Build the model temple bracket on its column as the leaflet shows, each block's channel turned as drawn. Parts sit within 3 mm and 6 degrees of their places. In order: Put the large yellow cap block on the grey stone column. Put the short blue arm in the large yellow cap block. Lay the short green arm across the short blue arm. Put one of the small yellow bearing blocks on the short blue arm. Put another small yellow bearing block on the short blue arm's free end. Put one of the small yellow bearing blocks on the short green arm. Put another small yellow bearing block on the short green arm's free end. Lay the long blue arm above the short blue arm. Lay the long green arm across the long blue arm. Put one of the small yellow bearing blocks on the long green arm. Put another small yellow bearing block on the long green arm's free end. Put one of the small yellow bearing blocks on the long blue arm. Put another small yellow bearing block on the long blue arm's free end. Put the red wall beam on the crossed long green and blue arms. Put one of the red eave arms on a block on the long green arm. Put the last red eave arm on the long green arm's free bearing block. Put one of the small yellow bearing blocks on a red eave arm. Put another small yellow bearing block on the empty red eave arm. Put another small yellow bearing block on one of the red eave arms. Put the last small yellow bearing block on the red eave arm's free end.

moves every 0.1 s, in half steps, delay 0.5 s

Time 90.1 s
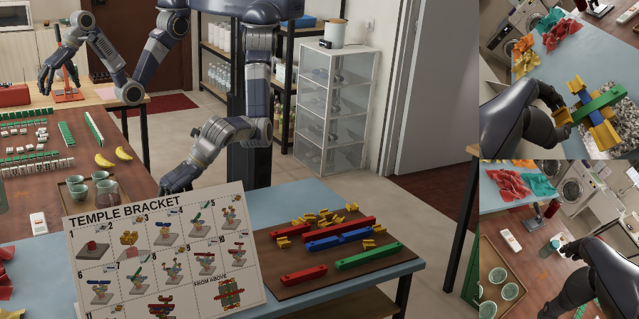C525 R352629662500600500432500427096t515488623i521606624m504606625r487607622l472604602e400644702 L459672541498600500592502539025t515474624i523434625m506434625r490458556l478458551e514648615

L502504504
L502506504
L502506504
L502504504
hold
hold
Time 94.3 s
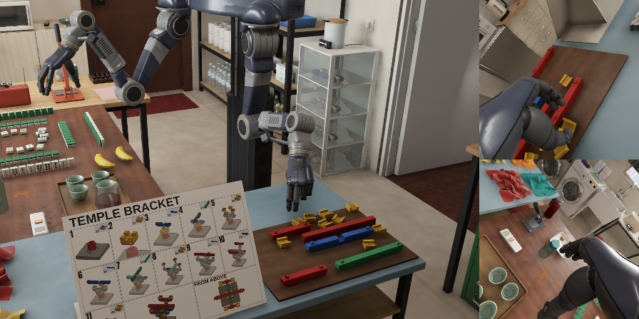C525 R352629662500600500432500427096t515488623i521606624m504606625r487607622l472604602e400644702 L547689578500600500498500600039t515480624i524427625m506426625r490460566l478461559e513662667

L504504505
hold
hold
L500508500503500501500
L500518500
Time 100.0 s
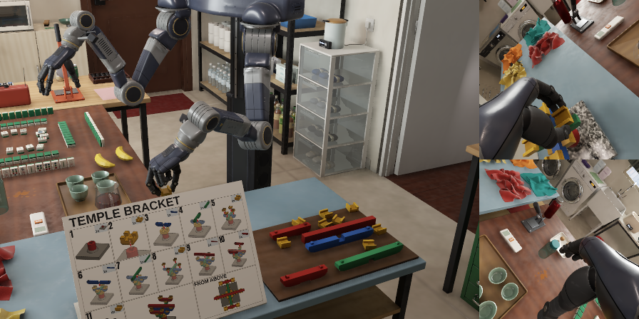C525 R352629662500600500432500427096t515488623i521606624m504606625r487607622l472604602e400644702 L449672564500600500593500535025t514474624i523433625m506434625r490458556l478458551e514655627

L502504504498498501500
L501504502
L501506502
L503506501
L501506502
L500504500
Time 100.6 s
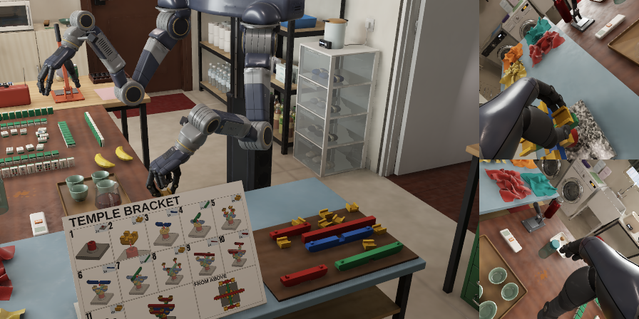C525 R352629662500600500432501427096t515488623i521606624m504606625r487607622l472604602e400644702 L449673564499600499593501537025t514474624i523433625m506434625r490458556l478458551e514656628

hold
L501498502
hold
hold
Lt501489497i500505499m500507497r500499500
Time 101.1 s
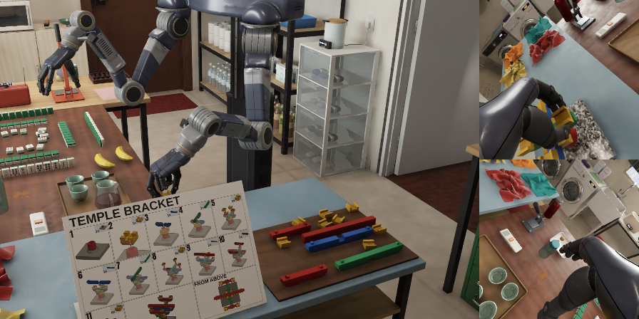C525 R352629662500600500432500427096t515488623i521606624m504606625r487607622l472604602e400644702 L449675564499600498593502537025t514474624i523433625m506434625r490458556l478458551e515656629

Lt500496499i500502499m500502499
Lt500501500i500499500m500499500r500501500
Lt500502500i500498500m500498500r500501500
Lt500503500i500496500m500497500
Lt500504500i500496500m500496500
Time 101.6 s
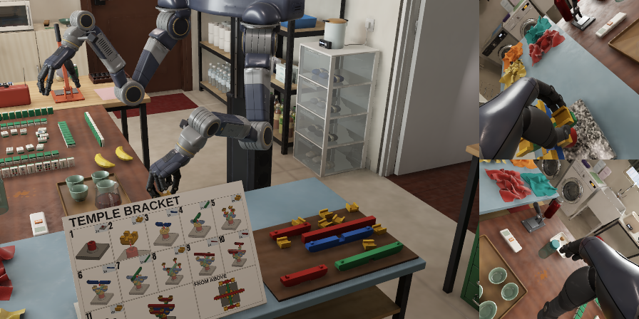C525 R352629662500600500432500427096t515488623i521606624m504606625r487607622l472604602e400644702 L449675564499600498593502537025t514474624i523433625m506434625r490458556l478458551e515656629

Li500496500m500494500r500501502l500502504
Lt501502500r500501506l500501503
Li500498500r500501505l501502506
Ll500500503
Lr500500502l500500503
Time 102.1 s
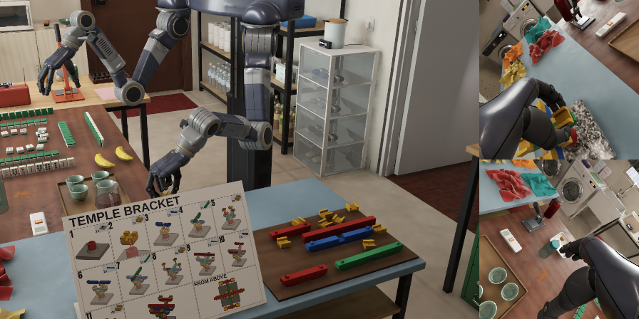C525 R352629662500600500432500427096t515488623i521606624m504606625r487607622l472604602e400644702 L449675564499600498593502537033t514478624i524429625m506430625r490458556l478458551e515656629

Lr500500502l500500502
L501496502r500500502
L501478502r500500502
L507460501500498500500r500500502l501500501
L529456499500490500500r500500502
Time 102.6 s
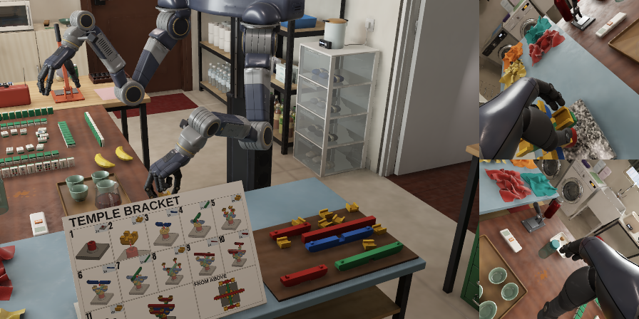C525 R352629662500600500432500427096t515488623i521606624m504606625r487607622l472604602e400644702 L449675564499600498593502537039t515480624i524426625m506426625r490460562l478460557e515656629

L555462498502480499500l500501501
L578476496502472499500l500501501
L592488493500468500500
L599498494500466500500
L599504494502464499500t500497501i500503501m500505500
L598508492502464499500t500496501i500504501
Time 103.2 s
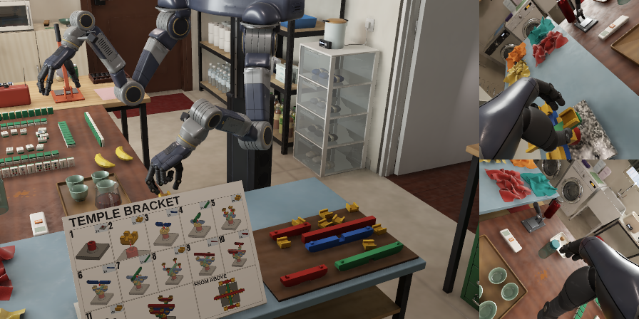C525 R352629662500600500432501427096t515488623i521606624m504606625r487607622l472604602e400644702 L453667564499600498591502542039t515480624i524426625m506426625r490460565l479460559e515656628

L598510492502464499500t500496500i500505500m500505500
L599512494502464499500t500496499i500503499m500502499
L599512494500466500500t501491498i500505499m500504499r500500498l500500498
L599510494499466498500t500498500i500501500m500501500r499500500l501500500
L599510494501464497500t500496500i500503500m500502500r500500499l500500499
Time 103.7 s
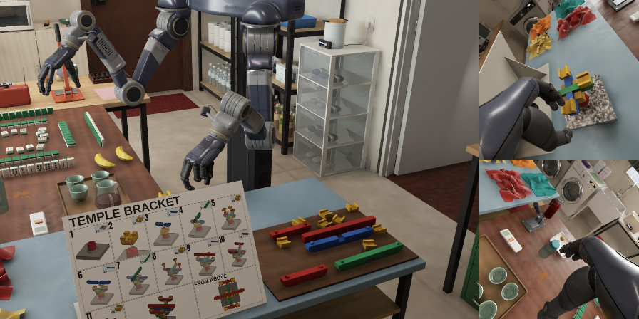C525 R352629662500600500432500427096t515488623i521606624m504606625r487607622l472604602e400644702 L478666562499600499573501568036t515479625i524428626m506428626r490460566l479461560e519659638

L598510492502464499500t499503501i500499501m500499501r500500501l500500501
L598512492500464500500i500499500
L599512494499464498500
L599510494499464498500m500499500
L601510493500464500500t500501500
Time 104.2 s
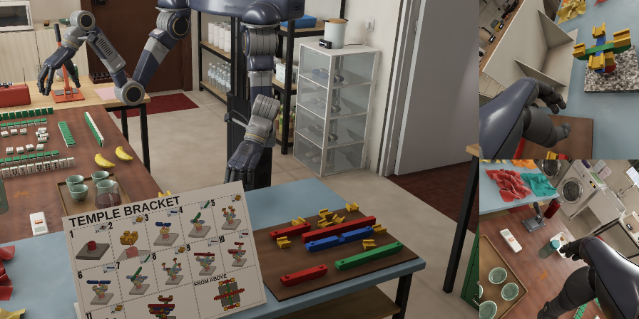C525 R352629662500600500432500427096t515488623i521606624m504606625r487607622l472604602e400644702 L506669560500600499546501589023t516471624i524433625m506433625r490460565l479461559e520661646

L599510494500466500500
L599512494500466500500
L599514494501464497500e518496487
L599518494501464497500
L598524495499464498500
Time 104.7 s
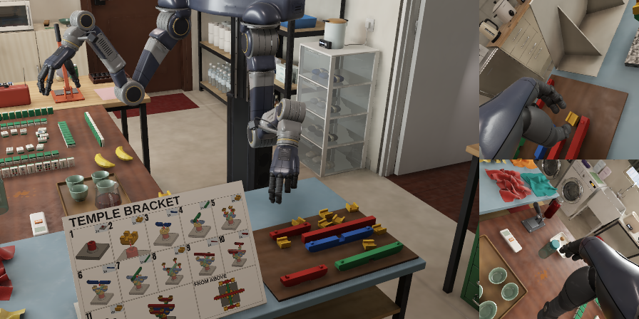C525 R352629662500600500432500427096t515488623i521606624m504606625r487607622l472604602e400644702 L533672558500600500513500599026t515474625i524432625m506432626r490460566l478461560e521661646

L590532494499466498500
L582542496499470498500
L563548496499478498500
L541550498499486498500
L521544501499492498500
